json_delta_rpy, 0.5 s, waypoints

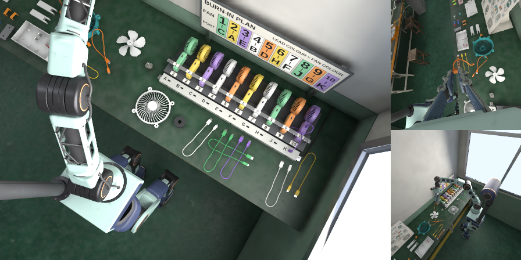R 453 342 482, -29 51 -81, 96 14 -25, 15. Base. Camera 204 -298 1232, 16 12 -98, 53 -85 -1

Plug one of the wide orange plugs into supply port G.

{"arm": {"position": {"x": -10.5, "y": -201.5, "z": -30.1}, "rotation": {"roll": 4.9, "pitch": -5.8, "yaw": -5.1}, "grip": 0.00}, "base": {"forward": 0.0, "left": 0.1, "turn_left": 0.0}}
